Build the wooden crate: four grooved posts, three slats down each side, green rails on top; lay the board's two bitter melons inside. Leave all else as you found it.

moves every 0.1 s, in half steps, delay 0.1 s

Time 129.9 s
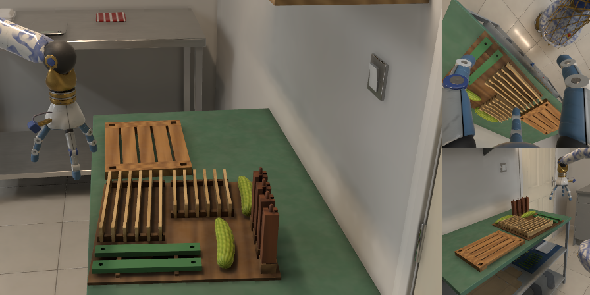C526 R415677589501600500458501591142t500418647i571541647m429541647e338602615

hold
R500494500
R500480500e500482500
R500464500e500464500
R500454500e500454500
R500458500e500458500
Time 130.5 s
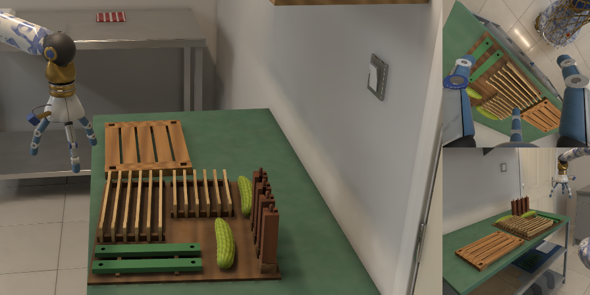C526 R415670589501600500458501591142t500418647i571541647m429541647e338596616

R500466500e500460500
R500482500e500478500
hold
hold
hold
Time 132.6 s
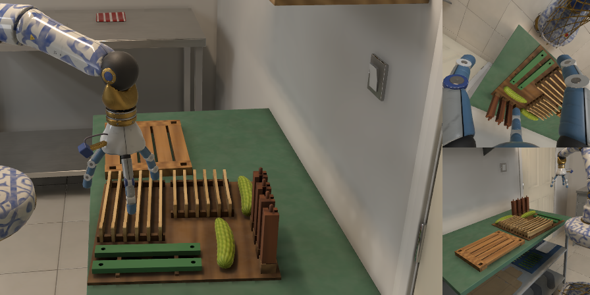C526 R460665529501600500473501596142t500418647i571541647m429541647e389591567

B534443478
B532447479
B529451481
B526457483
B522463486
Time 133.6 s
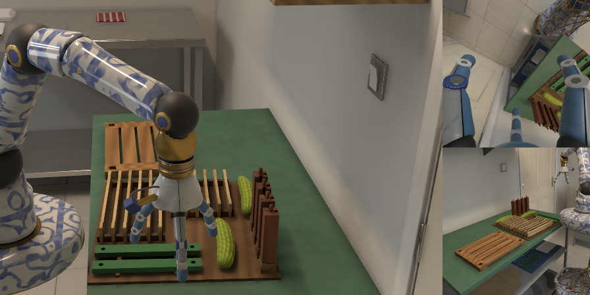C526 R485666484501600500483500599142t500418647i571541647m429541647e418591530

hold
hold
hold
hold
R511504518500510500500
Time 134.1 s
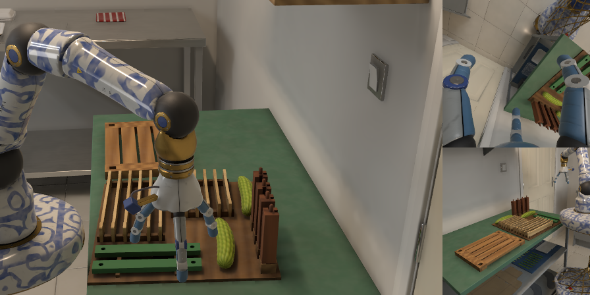C526 R485665485501600499483501598142t500418647i571541647m429541647e418591530

R525508535500520500500
R537512556500530500500
R543516568501538498500
R551520577501544498500
R554520582501546498500
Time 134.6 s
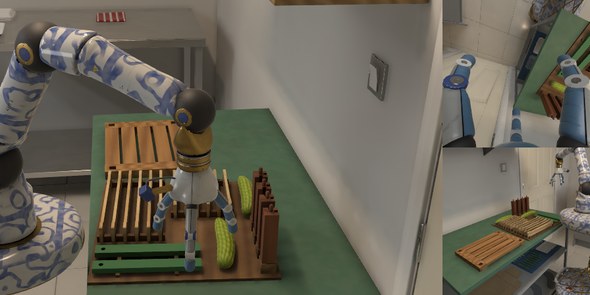C526 R495669500501600500512500599142t500418647i571541647m429541647e423592535

R554520582501546498500
R553520584501546498500
R554518582501548498500
R556520583503548499500
R556520583503546499500
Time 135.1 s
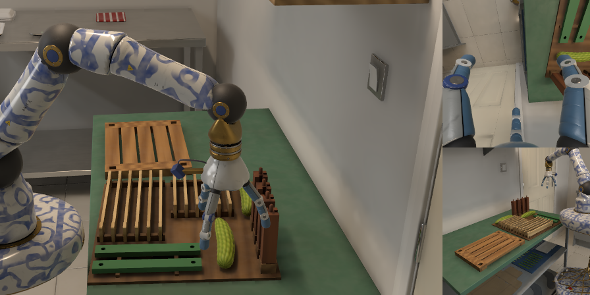C526 R510674522502600500553499585142t500418647i571541647m429541647e432596543

R554520582501546498500
R554520582501546498500
R554520582501546496500
R554520580503546497500
R554520580503546499500
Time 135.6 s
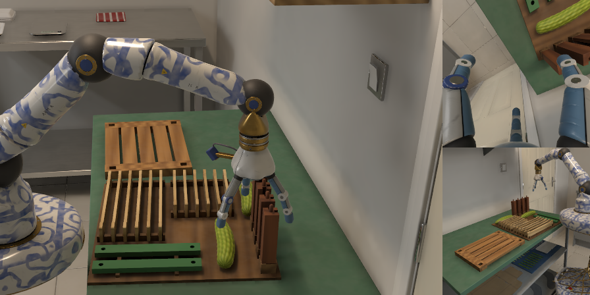C526 R525680544503600500584497554142t500418647i571541647m429541647e443604552

R554520580503546499500
R552520580501546496500
R548518574501542496500
R542516566503536499500
R534512551503528499500
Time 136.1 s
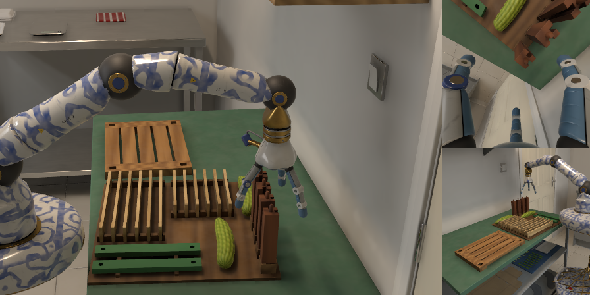C526 R538685564504600500598496518142t500418647i571541647m429541647e455618562

R525510535501520498500
R511504518501512498500
hold
hold
hold
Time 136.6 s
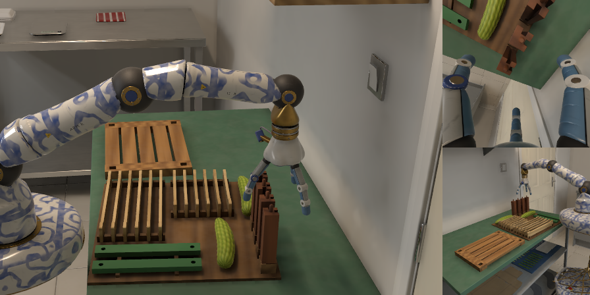C526 R541686569504600500600496507142t500418647i571541647m429541647e458623565

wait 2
R501500498
hold
R501498498
R501498498
hold
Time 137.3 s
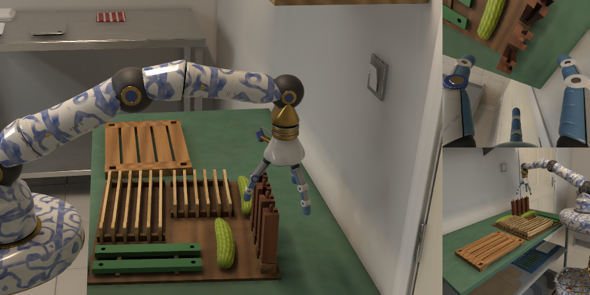C526 R542686569504600500600496507142t500418647i571541647m429541647e458623565

hold
Rt500500499i497498500m503498500
Rt500502500i484491505m516491505
Rt500503500i484491505m516491505
Rt500505501i483490504m517490504
Rt500505501i483490502m517490502
Rt500505501i483490501m517490501
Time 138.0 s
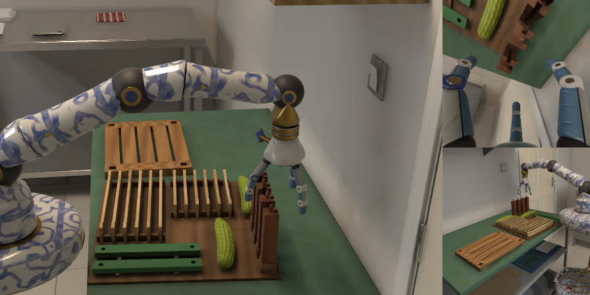C526 R542686569504600500600496507117t500423647i553530652m447530652e458624565

Rt500506501i483490500m517490500
Rt500506501i484491499m516491499
Rt500506500i484491498m516491498
Rt500507500i484491497m516491497
Rt500508499i485491496m515492496
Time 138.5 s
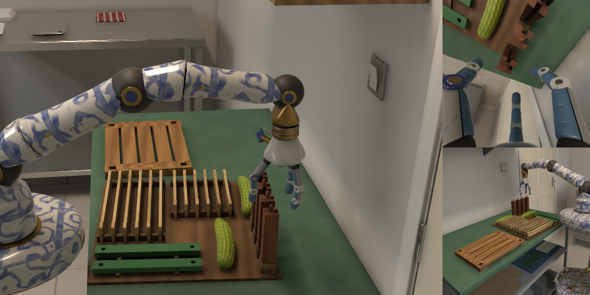C526 R542686569504600500600496507073t500432648i528516651m472516651e458624565

Rt500510499i487492496m513492496
Rt500508498i491495497m509494497
Rt500505499
hold
hold
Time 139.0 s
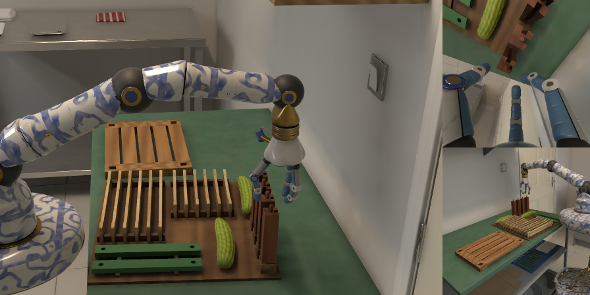C526 R542686569504600500600496507041t500444646i513507647m487507647e458624565

R499516502m501500500
R499532502501498498500
R497538501
R497536501
R499538502
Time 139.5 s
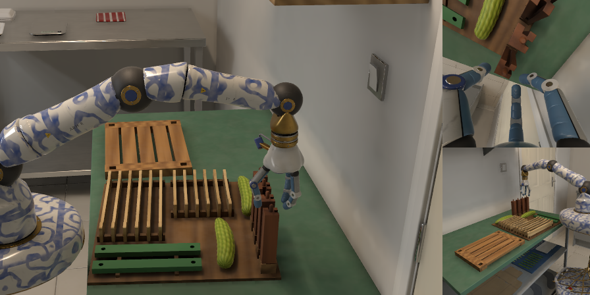C526 R541691569505600501600495508040t500444647i512507647m488507647e457623565

R500538500
R496530499
R492522499
R489514501
R490510499
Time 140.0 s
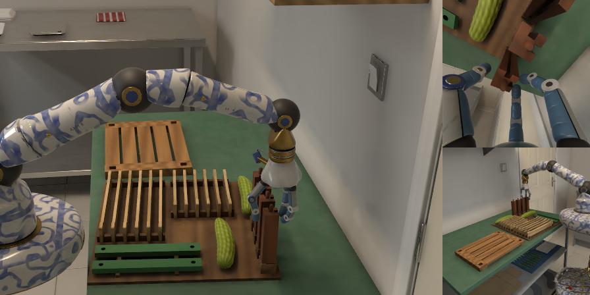C526 R541700569505600501600495508040t500444647i512507647m488507647e458623565

R494506498
R498502499
hold
hold
Rt500520500i498499500m502499500
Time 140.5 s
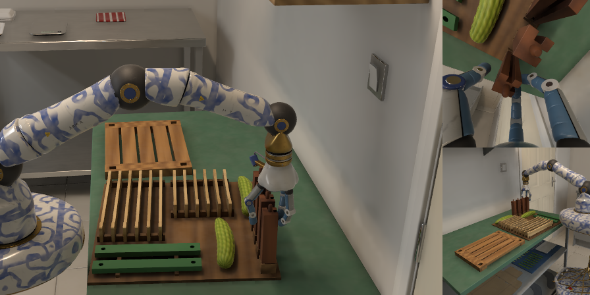C526 R539702569505600501600495508040t500444647i512507647m488507647e457622565

hold
Rt500519500i498499500
Rt500511500
Rt500516498i498497499m501497499
Rt500520496i497494498m501495498
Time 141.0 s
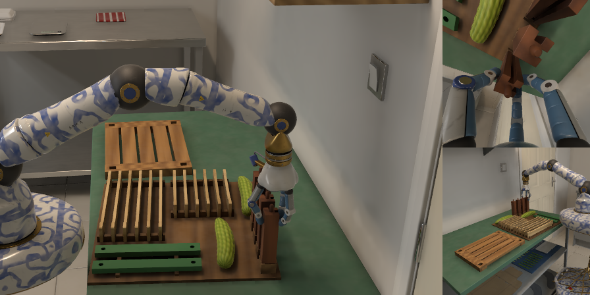C526 R539702569505600501600495508027t500463648i511509647m489509647e457622565

R500500500t500522494i497491498m501492497
Rt500524492i496487497m502488496
Rt500524491i495483495m503484495
Ri494482493m506483494
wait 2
R500482500
R500464500
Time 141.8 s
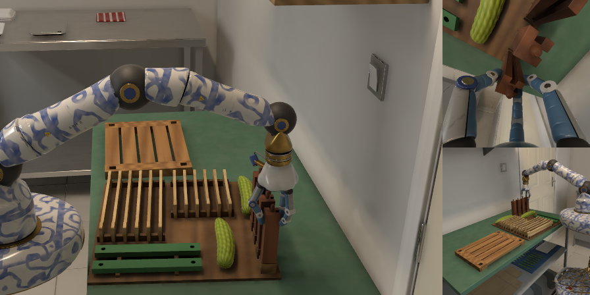C526 R539701569505600501600495508025t500465648i510509648m489509647e457622565

R498452499
R494448498
R490434499
R484418499
R477404499
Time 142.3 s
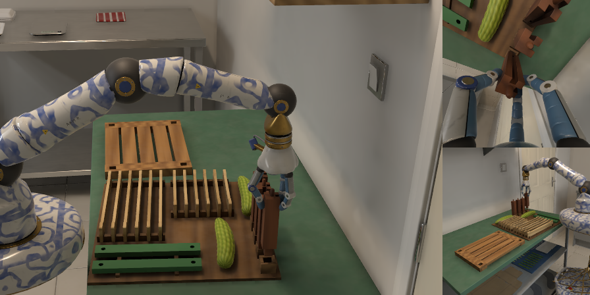C526 R538687569506600501600494508025t500465648i510509648m489509647e453615565

R475396498
R472394502
R466400508
R455408523
R444422539
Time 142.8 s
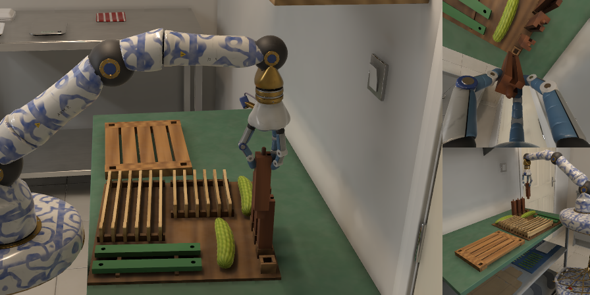C526 R530660570506600501599494508025t500465648i510509648m489509647e444605565

R436448555499498502500
R430472568
R428496576
R429512578
R433522579499498502500
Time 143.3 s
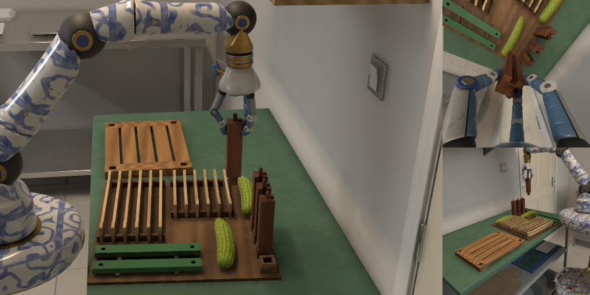C526 R512652587506600500599494509025t500465648i510509648m489509647e428593570

R433526579
R432528581
R430528581502498501500
R432528581
R433528579500498500500
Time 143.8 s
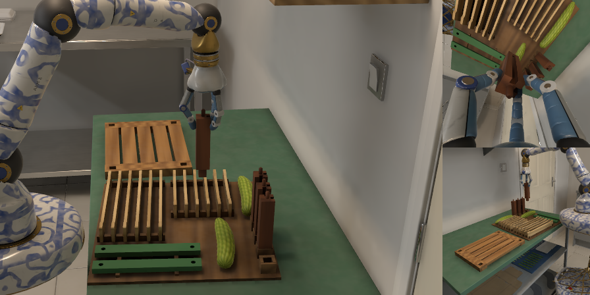C526 R494659609506600501599494511025t500465648i510509648m489509647e417588575

R433528579499498502500
R432528581
R433528579
R433528579502498501500
R431528579
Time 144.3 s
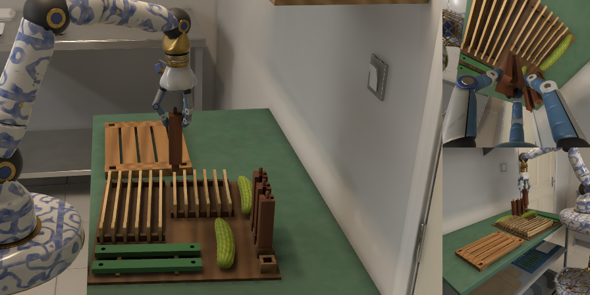C526 R476667631505600500599495512025t500465648i510509648m489509647e412588581

R433528579500498500500
R433528579
R432528581
R431528579502498501500
R430530581
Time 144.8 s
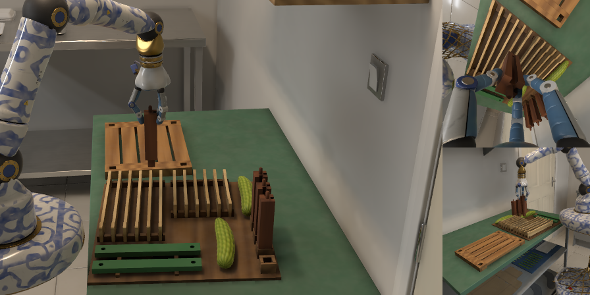C526 R458675652505600500599495513025t500465648i510509648m489509647e410591590

R433528579502498501500
R433528579
R433528579
R433530577500498500500
R440526571
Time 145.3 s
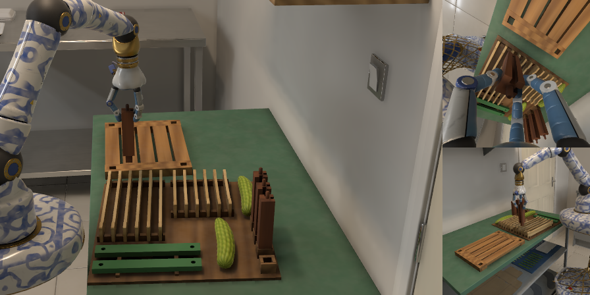C526 R439683674504600500599496514025t500465648i510509648m489509647e407598604

R449522561502498501500
R457522549
R468524536
R480530523
R490532512
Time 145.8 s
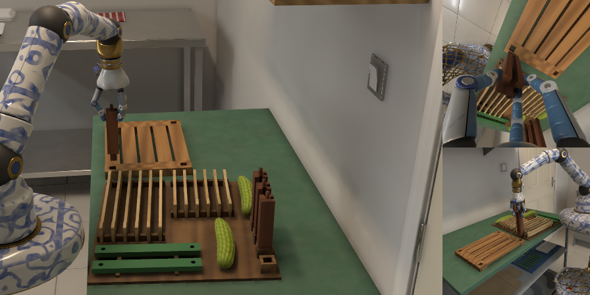C526 R428689687504600500599496515025t500465648i510509648m489509647e405604612

R497520503
hold
hold
hold
hold
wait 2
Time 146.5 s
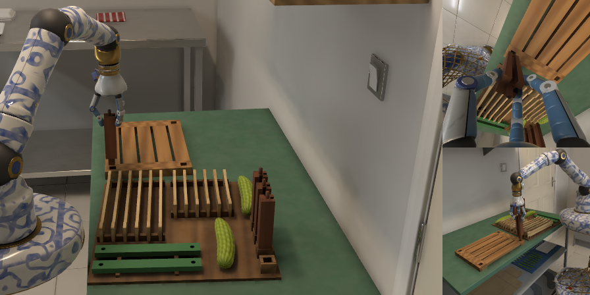C526 R427694689504600501599496516025t500465648i510509648m489509647e405606614

R501508504502498501500
R500518506503496499500
R501518504
R499512502
R500510500
R500512500
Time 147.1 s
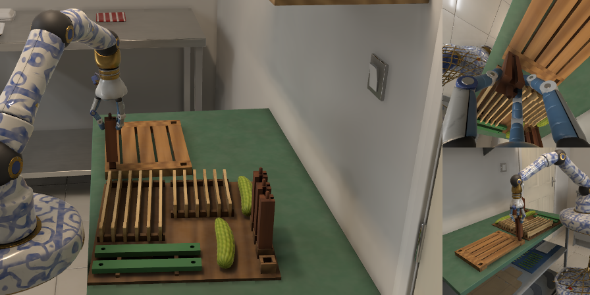C526 R427698690505600502598495517025t500465648i510509648m489509647e405607616

R501516498
R499522497
R498522499
R500520500
R500510500
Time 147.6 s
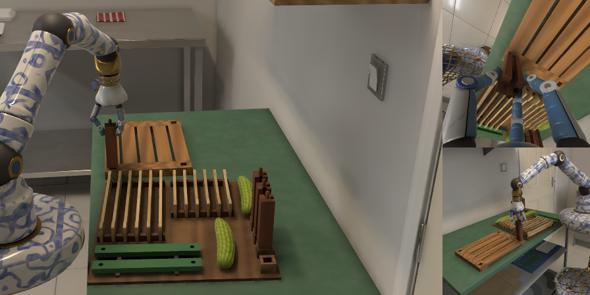C526 R427703690505600502598495517025t500465648i510509648m489509647e406609617

hold
hold
Rt500489500i503496498m498497499
Rt500477500i505495498m497495498
Rt500474500i508494498m496494497
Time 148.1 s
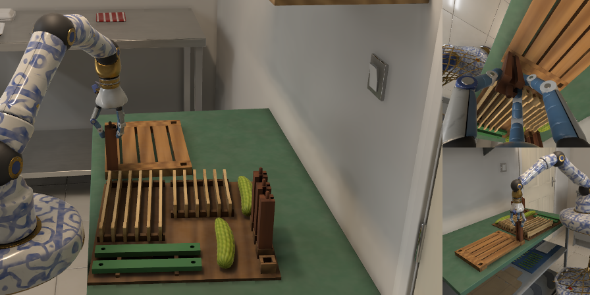C526 R427704690505600502598495517026t500463648i510508647m489508647e406609617

Rt500475498m496495498
R498500499t500492499i503497500
Rt500503499i498499500m500499501
Rt500508501i492501501m505501502
hold
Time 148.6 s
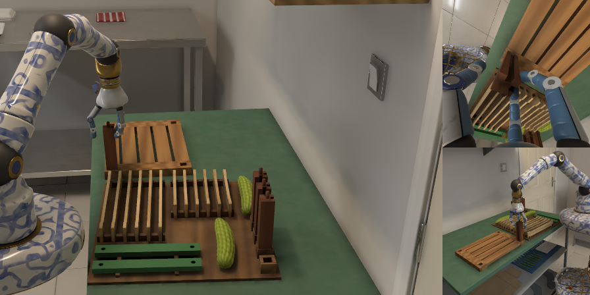C526 R427704690505600502598495517048t500437647i517505646m485504645e406609617

hold
Rt500501500i499501499m501502499
Ri501501499
Ri503501498m498503498
R502496501i503500499m498500500
